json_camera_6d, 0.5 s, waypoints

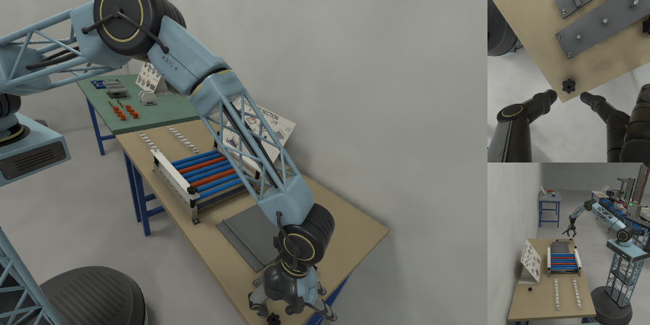R 83 356 567, -11 84 54, 99 2 16, 42, tips 0 -34 176, 30 125 157, 0 32 178, -30 124 157. Base. Camera 1519, 10 -84 -53
{"arm": {"position": [0.083, 0.356, 0.567], "rotation": [-0.125, -0.546, 0.828, 0.986, 0.024, 0.165], "gripper": 0.042, "thumb": [0.000, -0.034, 0.176], "index": [0.030, 0.125, 0.157], "middle": [0.000, 0.032, 0.178], "ring": [-0.030, 0.124, 0.157]}, "base": [0.000, 0.000, 0.000]}

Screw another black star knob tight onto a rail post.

{"arm": {"position": [0.081, 0.385, 0.585], "rotation": [-0.152, -0.545, 0.824, 0.983, 0.005, 0.185], "gripper": 0.042, "thumb": [0.000, -0.034, 0.176], "index": [0.030, 0.125, 0.157], "middle": [0.000, 0.032, 0.178], "ring": [-0.030, 0.125, 0.158]}, "base": [0.000, 0.000, 0.000]}
